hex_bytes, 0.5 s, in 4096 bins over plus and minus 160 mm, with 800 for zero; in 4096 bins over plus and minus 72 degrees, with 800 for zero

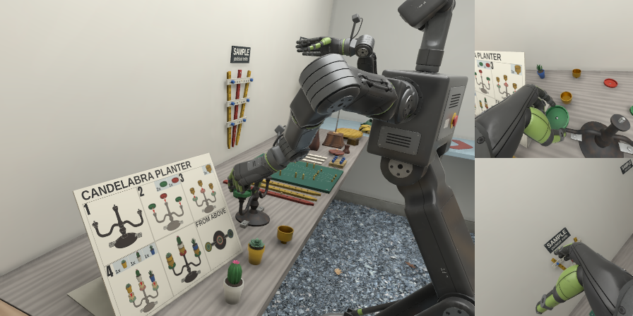R 258 -24 1477, -96 23 -16, -20 -13 97, 96, tips 15 -12 123, 21 106 124, 4 106 125, -13 107 122, -28 104 102. L 52 402 1003, -6 89 44, 99 2 10, 33, tips 15 -13 124, 16 -78 126, 6 -45 63, -10 -43 56, -22 -42 51. Base. Camera 545, 3 29 96, 100 -9 0

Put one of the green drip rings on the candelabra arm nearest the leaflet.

8008008008008008000008008008008008008008008008008008008008008008007BA7FE884800800800D0F800800800800800800800800800800800800800800800800800800
